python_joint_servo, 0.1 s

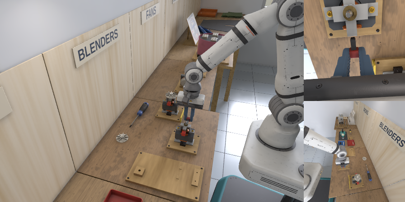R joints -22 11 126 0 43 -78, 424 149 93, -1 0 -100, 98 18 -1, 15. Torso joints 386. Camera 185 915 695, 41 -73 -55, -87 -49 0
arm.servo_j([-0.389, 0.194, 2.196, 0.002, 0.757, -1.365])
arm.gripper.move(0.015)
torso.move(0.386)

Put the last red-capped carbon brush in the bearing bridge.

arm.servo_j([-0.392, 0.193, 2.194, 0.002, 0.760, -1.362])
arm.gripper.move(0.000)
